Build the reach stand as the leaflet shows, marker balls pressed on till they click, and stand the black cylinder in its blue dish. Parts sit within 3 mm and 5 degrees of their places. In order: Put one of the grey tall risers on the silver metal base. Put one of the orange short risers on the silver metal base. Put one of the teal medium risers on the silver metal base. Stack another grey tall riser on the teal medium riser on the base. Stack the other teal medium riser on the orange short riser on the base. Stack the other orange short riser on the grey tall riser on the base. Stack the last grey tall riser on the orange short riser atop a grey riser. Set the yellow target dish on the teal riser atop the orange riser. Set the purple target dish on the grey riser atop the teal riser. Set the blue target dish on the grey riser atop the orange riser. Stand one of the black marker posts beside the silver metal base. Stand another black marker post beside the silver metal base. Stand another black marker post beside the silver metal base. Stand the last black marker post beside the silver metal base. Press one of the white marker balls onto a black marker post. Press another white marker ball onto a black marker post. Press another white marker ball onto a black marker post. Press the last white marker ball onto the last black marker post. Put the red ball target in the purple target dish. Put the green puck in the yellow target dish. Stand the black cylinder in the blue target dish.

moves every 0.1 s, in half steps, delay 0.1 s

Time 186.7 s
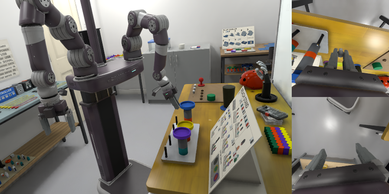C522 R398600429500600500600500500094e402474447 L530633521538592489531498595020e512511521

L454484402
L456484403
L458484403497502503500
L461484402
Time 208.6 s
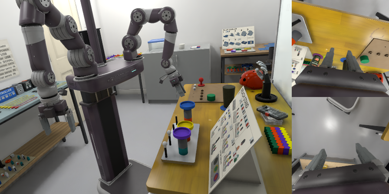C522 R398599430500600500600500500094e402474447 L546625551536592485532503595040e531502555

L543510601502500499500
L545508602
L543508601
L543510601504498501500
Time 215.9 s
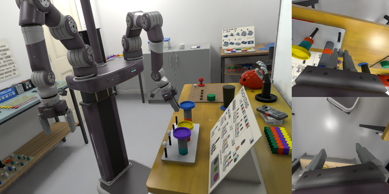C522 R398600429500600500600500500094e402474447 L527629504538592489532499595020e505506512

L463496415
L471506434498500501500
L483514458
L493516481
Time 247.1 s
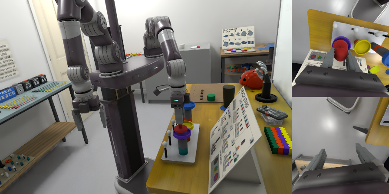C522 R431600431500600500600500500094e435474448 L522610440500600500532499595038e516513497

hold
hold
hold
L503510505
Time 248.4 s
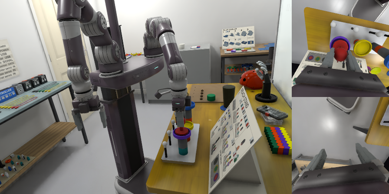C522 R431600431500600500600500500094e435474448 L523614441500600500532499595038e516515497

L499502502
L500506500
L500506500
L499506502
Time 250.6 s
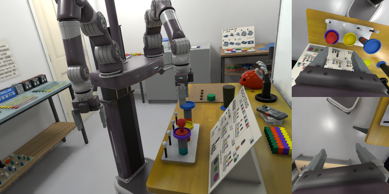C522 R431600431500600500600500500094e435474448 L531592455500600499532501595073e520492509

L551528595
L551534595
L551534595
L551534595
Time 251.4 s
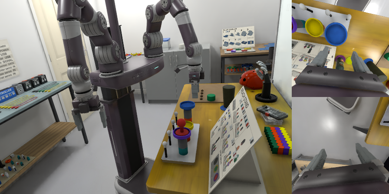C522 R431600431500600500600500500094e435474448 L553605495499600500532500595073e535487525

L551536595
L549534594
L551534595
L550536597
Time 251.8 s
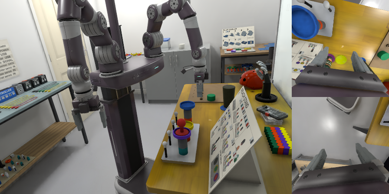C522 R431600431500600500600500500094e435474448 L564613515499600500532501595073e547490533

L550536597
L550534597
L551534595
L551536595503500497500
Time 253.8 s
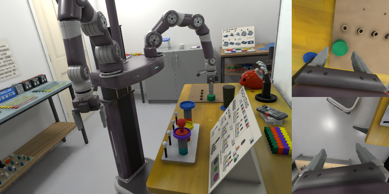C522 R431599431500600500600500500094e435474448 L599641581500600500532500595073e576518579

hold
hold
hold
L498510501
L498524499
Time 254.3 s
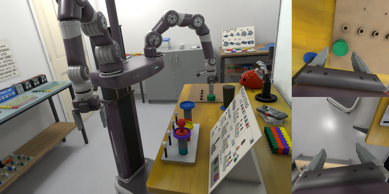C522 R431599431500600500600500500094e435474448 L599641581500600500532500595073e576518578

L498534499
L498534499
L498526499
L499516502
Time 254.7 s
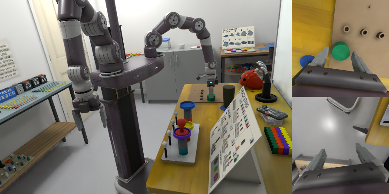C522 R431599431500600500600500500094e435474448 L599648580500600500532500595073e577524578

hold
hold
L498498499
hold
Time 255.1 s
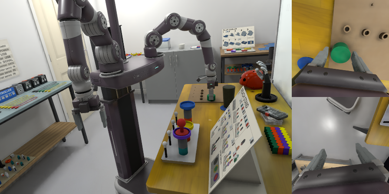C522 R431599431500600500600500500094e435474448 L599650581500600500532500595073e578526578

L500498500500500500460
L499498502500500500460
L498500501500500500460
L498500501500500500490
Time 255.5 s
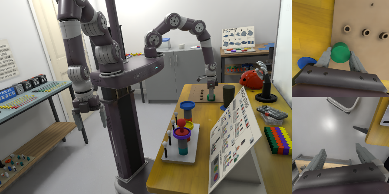C522 R431599431500600500600500500094e435474448 L599650581500600500532500595056e578526578

L498496499500500500490
L495480495500500500490
L491460487
L475452462
L460452433
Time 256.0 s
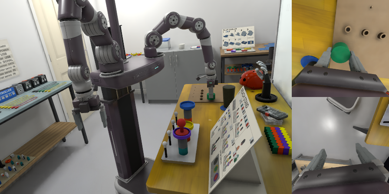C522 R431599431500600500600500500094e435474448 L598646579500600500532499595056e577522577

L453454421
L450456418
L448456417
L450456418
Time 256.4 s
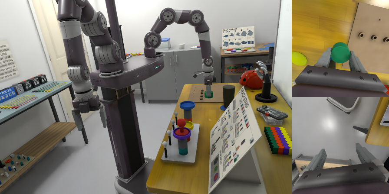C522 R431599431500600500600500500094e435474448 L589636563501600501532499595056e572510564

L448456417498500501500
L448456417
L448458417
L448458417
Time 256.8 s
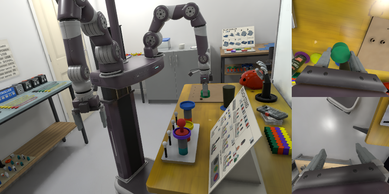C522 R431599431500600500600500500094e435474448 L578626545501600501532499595056e563500550

L450456418
L450456418
L450456418
L448456419
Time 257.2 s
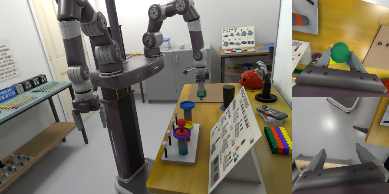C522 R431599431500600500600500500094e435474448 L567617526501600501532499595056e551492538

L448456419497500503500
L450454418
L452454418
L452456418
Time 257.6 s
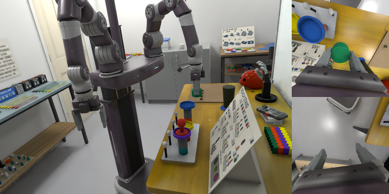C522 R431600431500600500600500500094e435474448 L556607508501600501532499595056e538485531

L450456418
L450456418
L449464415
L451478416
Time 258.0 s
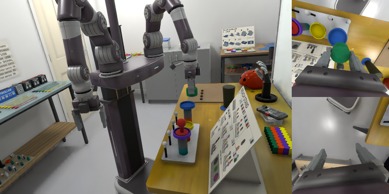C522 R431600431500600500600500500094e435474448 L546597490501600501532499595056e529482525

L455514423
L460552435
L470578450
L480590466
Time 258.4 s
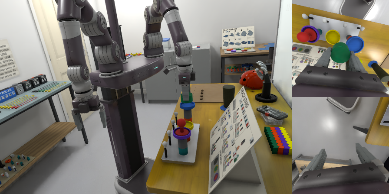C522 R431600431500600500600500500094e435474448 L536600473501600501532498595056e523489515

L486582475
L489566480
L491546487
L493526494
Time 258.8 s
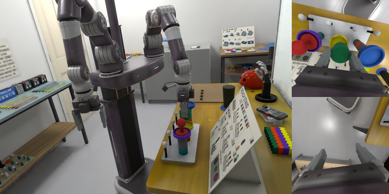C522 R431599431500600500600500500094e435474448 L532618466500600501532499595056e523504506

L498510499
L499502502
hold
hold
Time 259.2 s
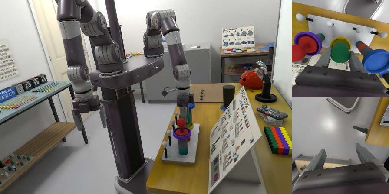C522 R431600431500600500600500500094e435474448 L531622465500600500532500595056e522507504

hold
hold
hold
L501498504
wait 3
L499510502
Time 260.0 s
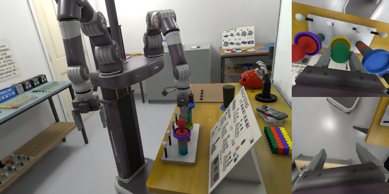C522 R431600431500600500600500500094e435474448 L532622466500600500532500595056e523507504

L499520504
L499518504
L499512502
L499506502
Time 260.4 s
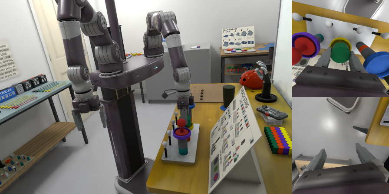C522 R431600431500600500600500500094e435474448 L531626466500600500532500595056e523510503

hold
hold
L499502502
L499508502
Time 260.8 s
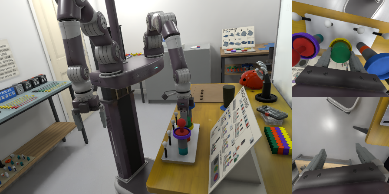C522 R431600431500600500600500500094e435474448 L531627466500600500532500595056e523511503

L499508502
L499508502
hold
hold
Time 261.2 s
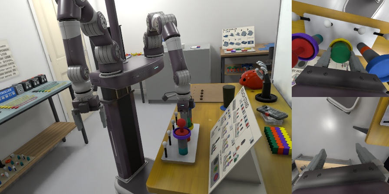C522 R431599431500600500600500500094e435474448 L531628466501600501532499595056e523512503

hold
L499504502499500502517
hold
hold
hold
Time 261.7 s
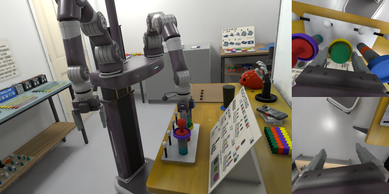C522 R431600431500600500600500500094e435474448 L531629466500600501532499595073e523513502

hold
hold
L501476504500500500521
L501452504
L501426504
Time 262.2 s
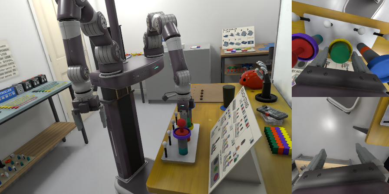C522 R431600431500600500600500500094e435474448 L531627466500600500532500595074e523511503

L504406507
L511396513
L517398519
L529404529
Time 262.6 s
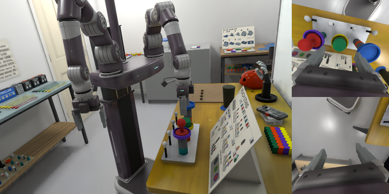C522 R431600431500600500600500500094e435474448 L533608467500600500532500595094e522496510

L541412540
L554430554
L565448564
L572470570
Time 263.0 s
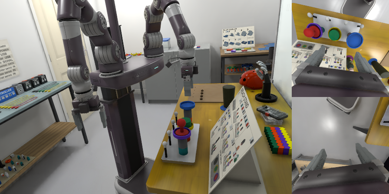C522 R431600431500600500600500500094e435474448 L541589475500600500532500595094e525482521

L575490573
L577506573
L577518573
L575526573501500496500
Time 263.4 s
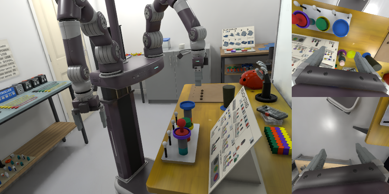C522 R431599431500600500600500500094e435474448 L558586490499600500532501595094e533478531

L575530573
L575532573
L575534573
L573534572
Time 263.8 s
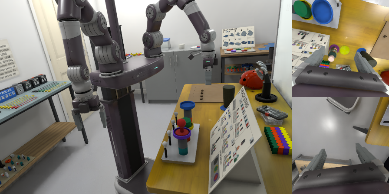C522 R431600431500600500600500500094e435474448 L574593505500600500532501595094e543481536

L573534572
L575534573
L575534573
L573534572
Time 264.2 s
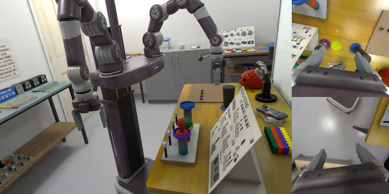C522 R431600431500600500600500500094e435474448 L590601520499600499532501595094e555487542

L573532572
L574532570
L572532570
L562532561
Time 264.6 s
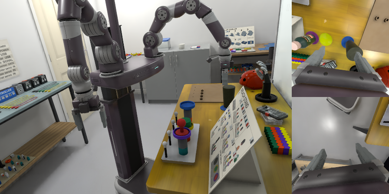C522 R431599431500600500600500500094e435474448 L607608535499600499532501595094e566495550

L549530549
L531524531
L516516517
L504508507
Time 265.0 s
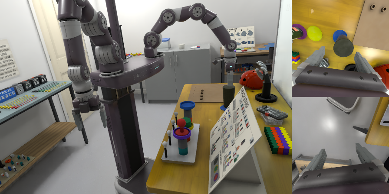C522 R431599431500600500600500500094e435474448 L617615546499600499532501595094e574504556

hold
hold
hold
L497514510
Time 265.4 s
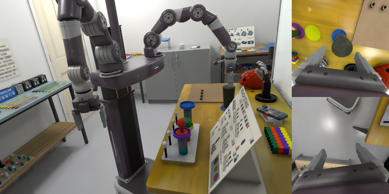C522 R431599431500600500600500500094e435474448 L618616546500600500532500595094e574505556

L496532515
L497542512
L496544505
L497536503
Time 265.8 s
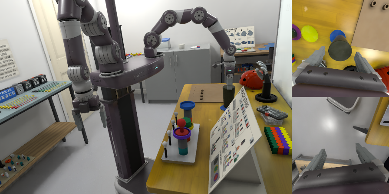C522 R431599431500600500600500500094e435474448 L617622548500600500532500595094e576509557

L499522502
L498510501
hold
hold
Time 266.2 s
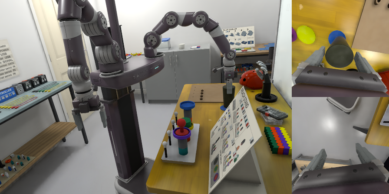C522 R431599431500600500600500500094e435474448 L617628549500600500532500595094e577514557

hold
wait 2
L499498502500500500460
L499498502500500500460
L499498502500500500460
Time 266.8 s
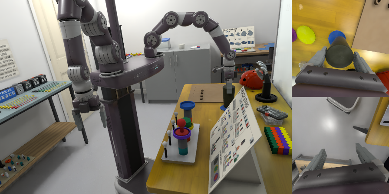C522 R431599431500600500600500500094e435474448 L617628549500600500532500595075e577514557

L499498502500500500490
L498488499500500500490
L496468499500500500490
L482450489
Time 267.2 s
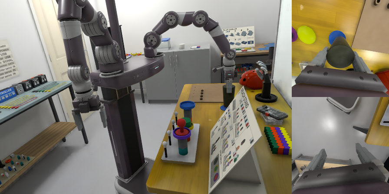C522 R431599431500600500600500500094e435474448 L617626548500600500532500595075e577513557

L462438473
L443438459
L430446452
L424454446
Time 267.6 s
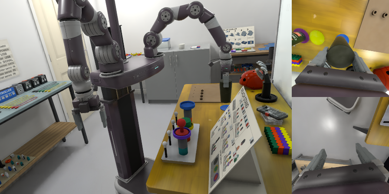C522 R431599431500600500600500500094e435474448 L608614541501600500532500595075e570501554

L424454444
L424456446
L423456448
L423456448
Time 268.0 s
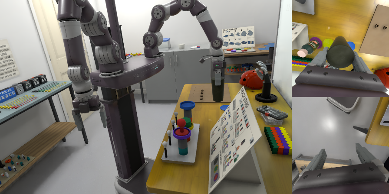C522 R431599431500600500600500500094e435474448 L592604529501600500532499595075e559489547

L424456446
L424456446
L424454446
L426454446
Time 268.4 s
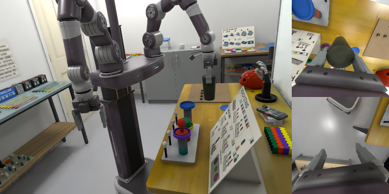C522 R431600431500600500600500500094e435474448 L575595517501600501532499595075e546480542

L426456446
L424456446
L424454446
L426456446
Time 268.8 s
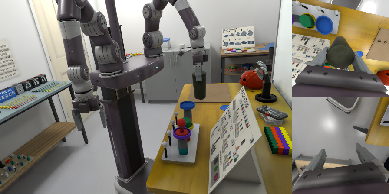C522 R431600431500600500600500500094e435474448 L558585504501600501532499595075e533474539

L425458448
L432472452
L446498462
L464516473
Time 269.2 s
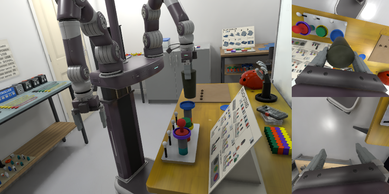C522 R430600431500600500600500500094e435474448 L543578493501600501532499595075e523470538

L483520487
L493514496
hold
hold
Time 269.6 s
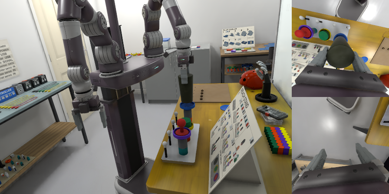C522 R431600431500600500600500500094e435474448 L539582490501600501532499595075e522473534

hold
L499512502
L499524502
L499524502
L499516502
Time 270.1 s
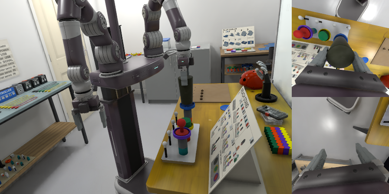C522 R431600431500600500600500500094e435474448 L539585490501600501532499595075e523474532

L499506502
hold
hold
L500502506
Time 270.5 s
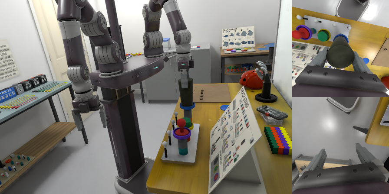C522 R431600431500600500600500500094e435474448 L539587490501600500532499595075e523475531

L502506509
L502508507
L501506504
L499506502
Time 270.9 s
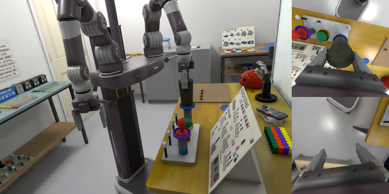C522 R431599431500600500600500500094e435474448 L539589491500600501532499595075e524476530

hold
hold
L501506504499500502519
hold
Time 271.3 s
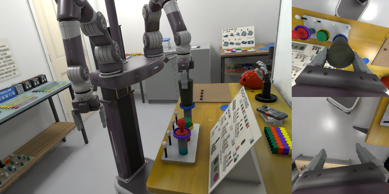C522 R430600431500600500600500500094e435474448 L539589491501600501532499595075e524476530

hold
L499498502498500499500
L499498502
hold
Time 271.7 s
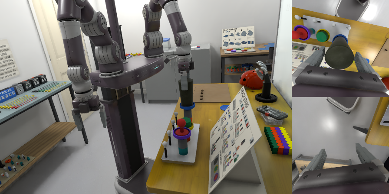C522 R431600431500600500600500500094e435474448 L539590491500600500532500595094e524476530

hold
L501476502
L498454506
L490438522
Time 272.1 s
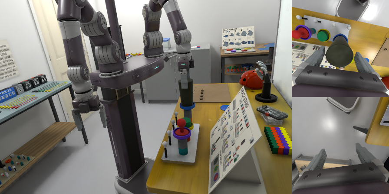C522 R431600431500600500600500500094e435474448 L540586491500600500532500595094e523475531

L481434540
L467456566
L458482586
Re498500499 L457494590e474468555
